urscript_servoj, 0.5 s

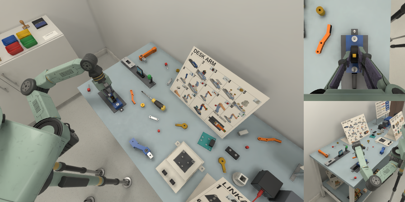R joints -60 90 68 126 61 95 52, 547 -80 56, -18 -28 -94, -84 55 0, 19. Torso joints 590. Base. Camera 177 -476 795, 47 18 -86, 27 -96 -5
servoj([-1.0472, 1.5783, 1.1950, 2.2058, 1.0563, 1.6577, 0.9024])
rq_move(214)
set_torso([0.590])
set_base([0.000, 0.000, 0.0000])

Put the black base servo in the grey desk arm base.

servoj([-1.0461, 1.5781, 1.1957, 2.2027, 1.0574, 1.6585, 0.9044])
rq_move(190)
